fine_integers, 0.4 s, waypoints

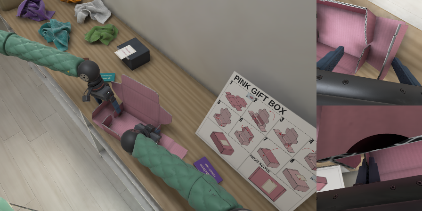R 736 -147 52, 72 4 -69, -5 100 0, 3. L 687 93 78, 2 -34 -94, -7 94 -34, 110. Base. Camera 310 -502 1037, 45 36 -82, 63 -78 0
73628,-14745,5165,-614,23308,238,268,68743,9292,7764,-1053,30860,-5490,10997,0,0,0

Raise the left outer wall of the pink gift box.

73641,-14629,4347,-655,23538,222,5,68605,9042,4774,-1013,30936,-6040,10987,3,-7,-8
